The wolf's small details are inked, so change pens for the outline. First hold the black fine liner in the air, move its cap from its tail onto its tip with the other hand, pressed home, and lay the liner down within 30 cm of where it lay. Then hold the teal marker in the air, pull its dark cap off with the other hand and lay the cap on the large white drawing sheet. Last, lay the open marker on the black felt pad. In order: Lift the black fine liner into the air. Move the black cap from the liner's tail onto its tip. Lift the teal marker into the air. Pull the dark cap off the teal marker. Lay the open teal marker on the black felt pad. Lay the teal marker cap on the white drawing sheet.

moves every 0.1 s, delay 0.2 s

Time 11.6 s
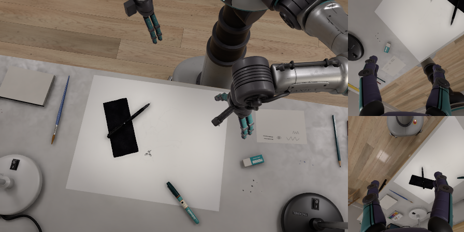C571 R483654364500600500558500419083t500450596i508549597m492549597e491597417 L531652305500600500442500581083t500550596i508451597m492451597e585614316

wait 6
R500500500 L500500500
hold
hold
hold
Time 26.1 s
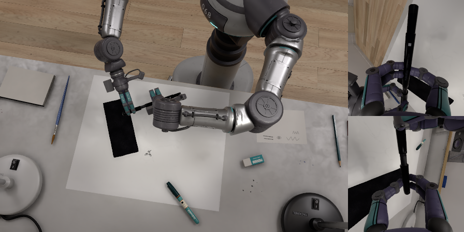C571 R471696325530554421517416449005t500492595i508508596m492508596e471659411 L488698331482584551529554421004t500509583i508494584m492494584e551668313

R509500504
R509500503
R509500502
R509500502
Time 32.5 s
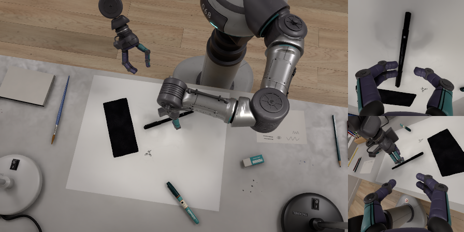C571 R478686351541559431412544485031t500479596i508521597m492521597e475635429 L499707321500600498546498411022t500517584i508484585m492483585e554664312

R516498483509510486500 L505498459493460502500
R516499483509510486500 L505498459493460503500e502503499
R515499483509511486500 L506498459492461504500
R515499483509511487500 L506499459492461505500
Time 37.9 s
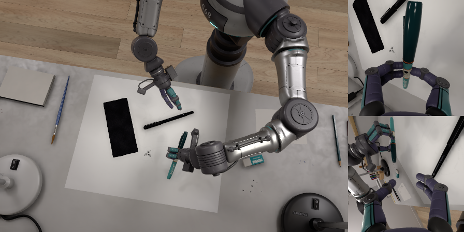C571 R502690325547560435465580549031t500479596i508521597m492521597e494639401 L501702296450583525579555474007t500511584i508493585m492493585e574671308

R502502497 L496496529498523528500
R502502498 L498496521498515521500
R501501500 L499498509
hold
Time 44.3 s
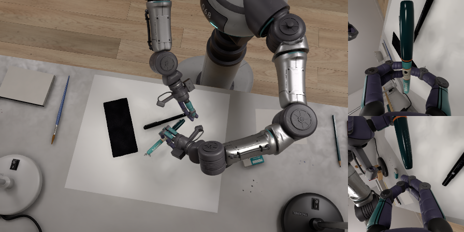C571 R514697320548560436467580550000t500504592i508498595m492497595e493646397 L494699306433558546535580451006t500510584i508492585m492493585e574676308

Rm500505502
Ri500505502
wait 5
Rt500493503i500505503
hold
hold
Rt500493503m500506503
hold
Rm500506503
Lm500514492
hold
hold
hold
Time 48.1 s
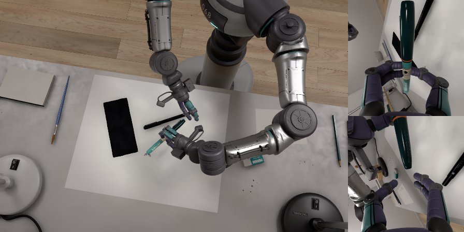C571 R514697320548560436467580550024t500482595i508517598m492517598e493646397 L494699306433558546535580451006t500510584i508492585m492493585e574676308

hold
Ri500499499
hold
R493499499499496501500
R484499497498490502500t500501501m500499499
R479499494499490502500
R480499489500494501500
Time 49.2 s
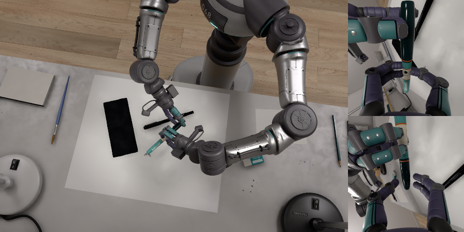C571 R503697315554560441459580545022t500483596i508516597m492516597e493655393 L494699306433558546535580451006t500510584i508492585m492493585e574676308

hold
R500499500500500500500
hold
hold
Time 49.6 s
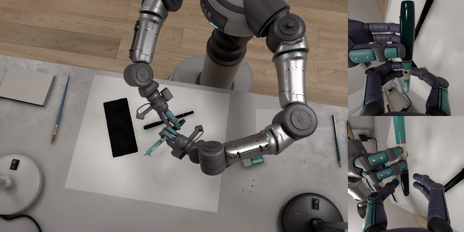C571 R501697314554560441459580544022t500483596i508516597m492516597e494660391 L494699306433558546535580451006t500510584i508492585m492493585e574676308

R501500499
R502501498
hold
hold
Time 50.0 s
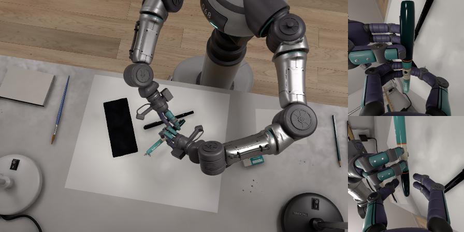C571 R501697313554560441459580544022t500483596i508516597m492516597e494661390 L494699306433558546535580451006t500510584i508492585m492493585e574676308

hold
Rt500504500i500496500m500497500
Rt500505500i500495500m500495500
Rt500505500i500495500
Rt500505500i500495500m500495500
Rt500505500i500495500m500495500
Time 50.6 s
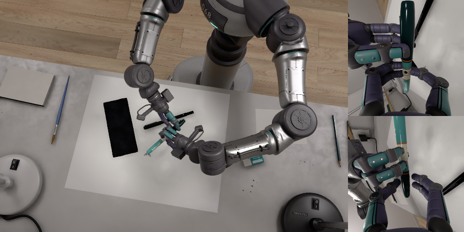C571 R501698313554560441459580544014t500487596i508513597m492512597e494661390 L494699306433558546535580451006t500510584i508492585m492493585e574676308

Ri500495500m500495500
Rt500502499i500498499m500499499
Rt500510495i500493497m500493497
Rt500517491i500488494m500488494
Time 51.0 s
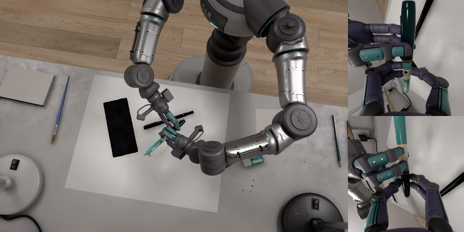C571 R501697313554560441459580544010t500489597i508510598m492510597e494661390 L494699306433558546535580451006t500510584i508492585m492493585e574676308

Rt500521487i500484492m500484492
Rt500520489
Rm500485493
hold
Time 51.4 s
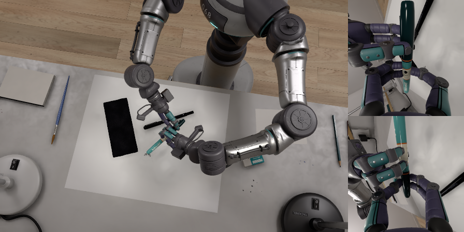C571 R501698313554560441459580544008t500491596i508509596m492509596e494661390 L494699306433558546535580451006t500510584i508492585m492493585e574676308

hold
R501499501t500525483i500479489m500479489 L500500499
Rt500526481i500478488m500478488e496499503 L499500499
R502500502t500526480i500478487 L498499498
R504500504 L497499497
R506500506 L495499495
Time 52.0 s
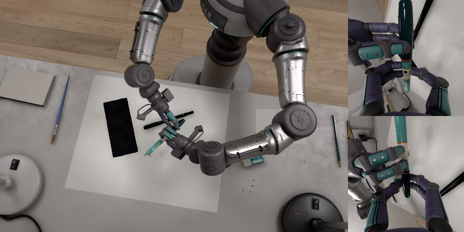C571 R501697313554560441459580544007t500491595i508509596m492509596e493661391 L493699306433558546535580451006t500510584i508492585m492493585e573676308

R506499506 L493500494
R508500507t500525482i500477487m500477487 L491500492
R509500509 L491499492
R506500507 L494499495
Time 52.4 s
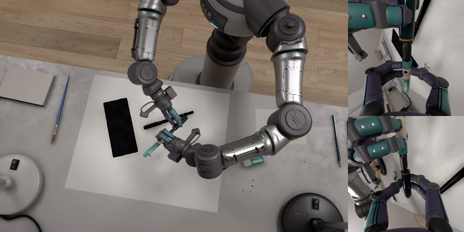C571 R504697316554560441459580544007t500492595i508510596m492510597e491656393 L490699303433558546535580451006t500510584i508492585m492493585e569676309

hold
hold
Lm500514490
R499500503502500502500t500523485i500479488m500479488 Lt500486489i500514489m500513491
R494505517513500511500t500519489i500482491m500482491e505485503 Lt500488491i500513491m500511493
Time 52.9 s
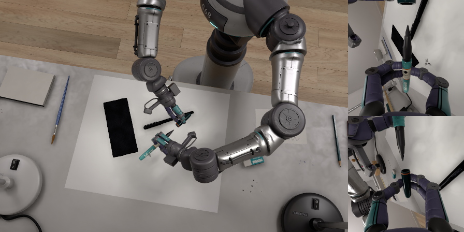C571 R505697317554560441459580544007t500492595i508510597m492510597e491654395 L489699302433558546535580451006t500510584i508492585m492493585e567676309

R488510533524500521500t500517491i500484492m500484492e511474505 Lt500489493i500512492m500510494
R484512541529500526500t500515493i500485493m500485493e514474505 Lt500490494i500511493m500509495
R483514540529501526500t500514493i500486493m500486493e516481502 Lt500491494i500510493m500508495
R488519530524501521500t500513494i500487494m500487494e514495496 Lt500491494
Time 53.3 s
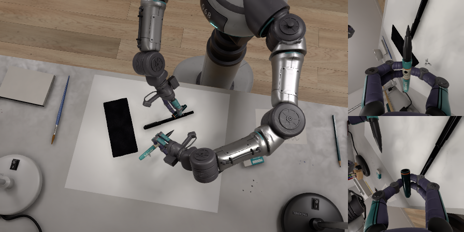C571 R501702329535586463442552563007t500491595i508510597m492510597e494645396 L489699302433558546535580451006t500510584i508492585m492493586e567676309

R495524519518500516500i500488495m500488495e510506492 Li500509493m500507495
R500524509510500509500t500513494m500489495e504511492 Lt500492495i500509494m500507496
R501519502t500512494i500489495e499511494 Lm500506496
R501511499e497508497
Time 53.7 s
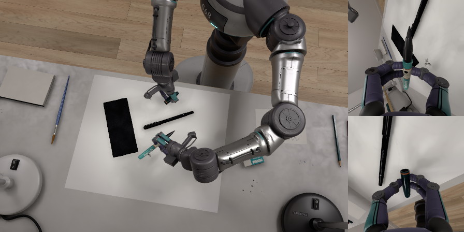C571 R498711339513598488434518573008t500490596i508510597m492509597e498646394 L489699302433558546535580451007t500511584i508492585m492493585e567676309

R501504499
Rt500513494i500490496m500491496 Li500508495
hold
Rt500513494i500491497
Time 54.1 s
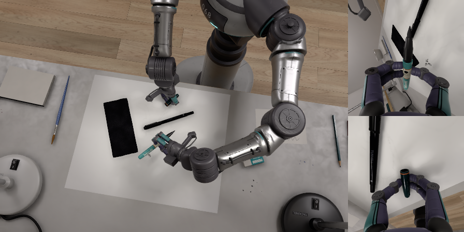C571 R498714338512598488434517573008t500490596i508509596m492509596e498648393 L489699302433558546535580451007t500511584i508492585m492493585e567676309

Rt500506497i500497499m500497499
R500499501t500494499i500508500m500508500
Rt500485500i500515500m500515500e496501501
R500498500t500484500i500516500m500516500
Ri500513500 Lm500506497
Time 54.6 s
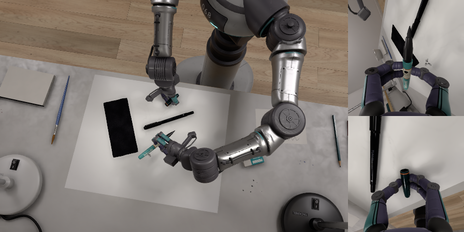C571 R498714338512598488434517573010t500489596i508511596m492511596e498647393 L489699302433558546535580451007t500511584i508492585m492493585e567676309

R500497500t500495500i500510500m500509500e495501502
R498488502e493496505
R496476504i500501500m500501500e495488509 L499500501500499498500
R493466510i500498500m500499500 L491502508499492488500
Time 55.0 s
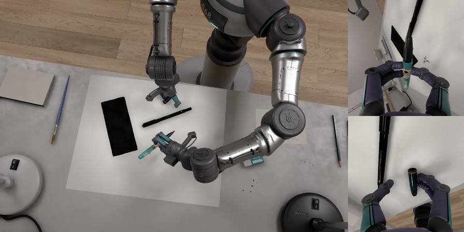C571 R498713338512598488434517573040t500474596i508525596m492525596e496648394 L489699302433558546535580451007t500511584i508492585m492493585e567676309

R488461517 L482505515497484478500
R481465526 L478505519496480474500
R477473534m500499500 L478505519495477474500
R475478538 L477506518494475475500
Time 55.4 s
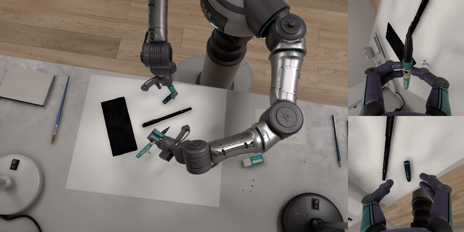C571 R495700343512598488434517573041t500474596i508526596m492526596e494640400 L485701305439569538553572454007t500511584i508492585m492493585e563673309

R475479539 L477506518493474477500e459484518
R475479539 L477506519491473479500
R477481537 L477507519489473481500
R485488523 L477507519487472483500
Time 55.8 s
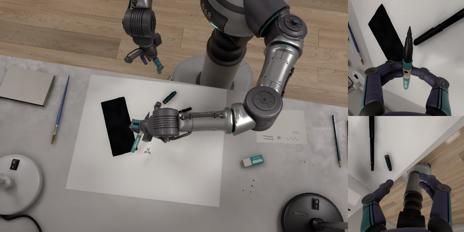C571 R483688360513598488434518573040t500474596i508526596m492526596e487628419 L475704313463592509590538478007t500511584i508492585m492493585e544663317

R495495508 L479509517487473486500
L483516510490480491500
L488523502493489495500
L494522498497495497500
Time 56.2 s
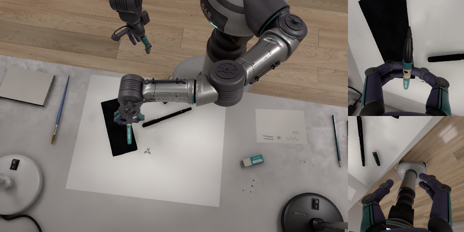C571 R478684368513598487434518573040t500474596i508526596m492526596e486626425 L467707319485597483598516507007t500511584i508492585m492493585e529661330

R500500500 L498516498
L500509499500500500500
hold
hold
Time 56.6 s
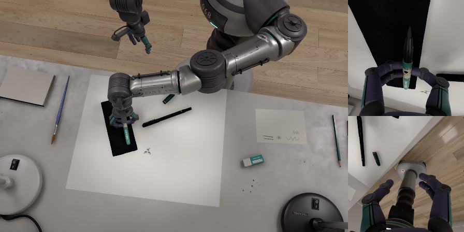C571 R478684368512598488434518573040t500474596i508526596m492526596e486626425 L464716319492597476598512517007t500511584i508492585m492493585e521669340

hold
Rt500497500i500502500m500502500 L500499500t500496498i500504498m500503499
L500498500t500500501i500501500m500501500
Lt500501500i500499500m500499500
Rt500499500 L501498501
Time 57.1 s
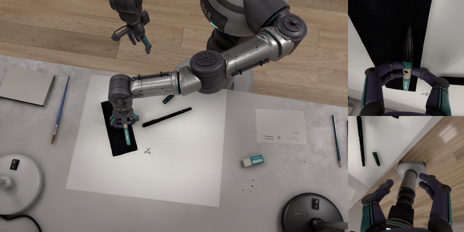C571 R478684368513598488434518573042t500473596i508526596m492526596e486626425 L463716319492597476598512517007t500511585i508492585m492493585e521669339

Lt500501499i500499499m500498500
L500497501i500499499
L501487503t500505499i500495499m500495499
L503476506t500508500i500491500m500491500
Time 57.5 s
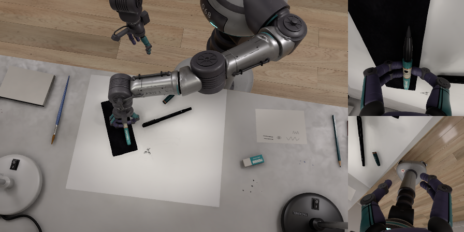C571 R478684368512598488434518573045t500471596i508527596m492527596e486626425 L464716320492597476598512517011t500513585i508490586m492491586e522668339

L508465510t500510500i500489500m500488500e510475490
L512457515t500510500i500488500m500487500e514472488
L514453517t500510500i500489500m500488500
L514456515t500506500
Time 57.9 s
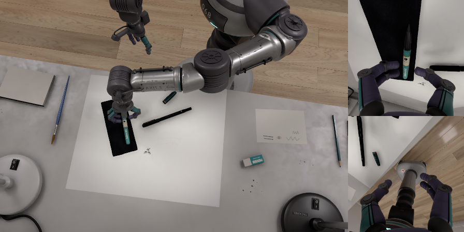C571 R478684368513598488434518573045t500471596i508527596m492527596e486626425 L465707322492597476598512517024t500519585i508484585m492484585e524662337

L509473510
L504490504
hold
hold
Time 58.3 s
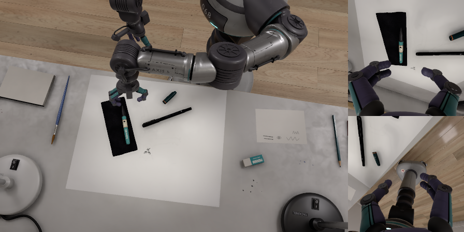C571 R478684368512598488434518573045t500471596i508527596m492527596e486626425 L470690328492597476598512517044t500528584i508473585m492473585e529651334

hold
hold
hold
L500500500
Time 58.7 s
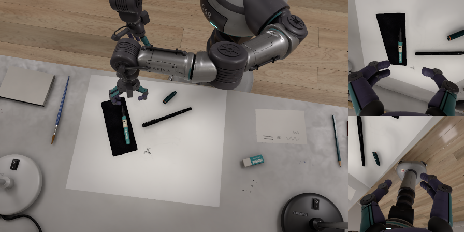C571 R478684368512598488434518573045t500471596i508527596m492527596e486626425 L470690328492597476598512517045t500528585i508473585m492473585e529651334

hold
hold
hold
hold
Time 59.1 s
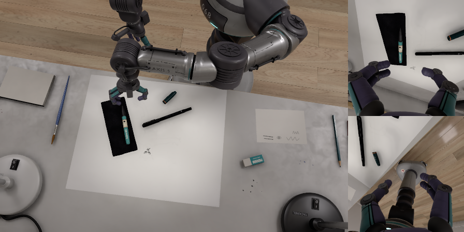C571 R478684368512598488434518573045t500471596i508527596m492527596e486626425 L470690328492597476598512517045t500528585i508473585m492473585e529651334

done
